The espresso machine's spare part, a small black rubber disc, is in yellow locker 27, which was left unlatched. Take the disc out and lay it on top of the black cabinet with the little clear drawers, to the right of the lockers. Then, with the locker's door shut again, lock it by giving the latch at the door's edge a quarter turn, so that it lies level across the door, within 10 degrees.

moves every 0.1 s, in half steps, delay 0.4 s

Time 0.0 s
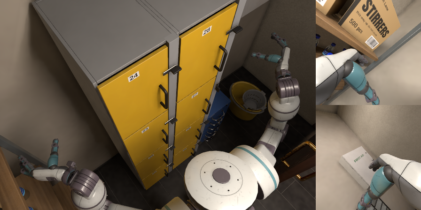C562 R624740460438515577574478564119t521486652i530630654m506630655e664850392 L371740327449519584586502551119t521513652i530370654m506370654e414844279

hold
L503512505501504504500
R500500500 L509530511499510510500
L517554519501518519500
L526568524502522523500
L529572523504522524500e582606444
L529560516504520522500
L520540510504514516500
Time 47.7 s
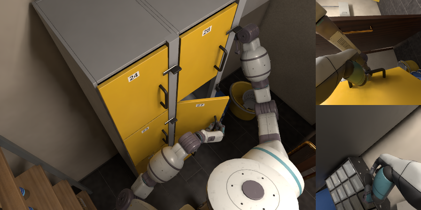C562 R569783509488592537411473538025t523527633i525589635m509555581e638812407 L567816388519548585403500522000t521446652i530435655m506438653e454840289

R475540545501506488500 L471510550510478503500e539524494
R485540525502504492500 L475510537507482504500e527518493
R495536509 L479510523505488504500e514512494
R495530503 L484510512503494503500t505471486i498526488m501505497
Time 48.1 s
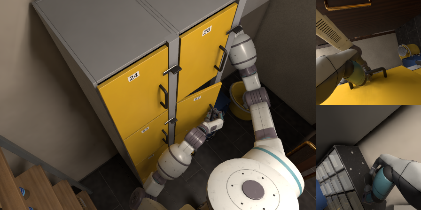C562 R561789529509593535411492545025t523527633i525589635m509555581e623798417 L564816406498540592400500498000t521447652i530435655m505440652e469848292

R496524499 L483508508503496503500m501506497
R494520500
R495518503
R495514505
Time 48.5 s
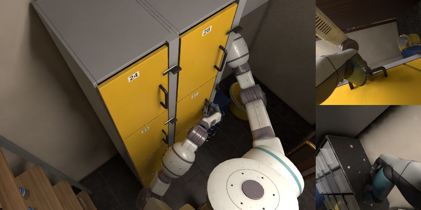C562 R558798536516592534413498548025t523527633i525589635m509555581e618798418 L560816414486535592401500485000t521446651i531436655m505440652e477852292

R495508503
hold
hold
R495504503t500502499i500498500 L486508506t503486494i499514495m501503498
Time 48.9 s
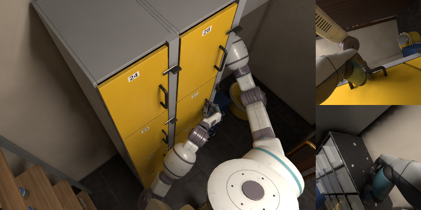C562 R558801535516592535413497548025t523527633i525589635m509555581e618800417 L560816414484534593401500483000t520445651i530435656m505439652e477852291

R495502503t501500500i500499500 L488508505t500499500i500501500m500501500
R495498503t500499500i500501500 L491508502t500501500i500500499m500499500
R496494501 L494508498i500502499
R498490501t500498500i500502500 L497506497t499501500i500503499m500499500
R498486499t500496502i499504502m500499504 L498506491t499501500i500501499m500499500
R498482499t499494507i498506507m500500507 L499506487t499505500i500495499m500495500
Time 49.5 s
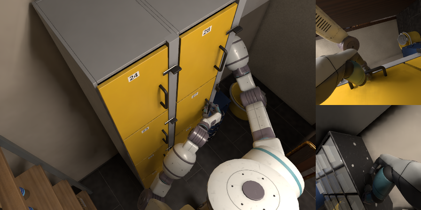C562 R558801535516592535413497548025t524527633i525589635m509555581e618799417 L560816414484534593401500483000t521446651i530430657m506438653e478853291

R498478499t498494510i498505509m500499509 L502504484t500512501i500492497m500490501
R503468497t497496508i499503507m500500507 L509494476t501518501i500488495m500486501
R510460493i499503505m500500505 L520482466501498498500t501516501i500489498m500486501
R525454484499498498500 L538464463504492495500t500513501i500491501m500487501
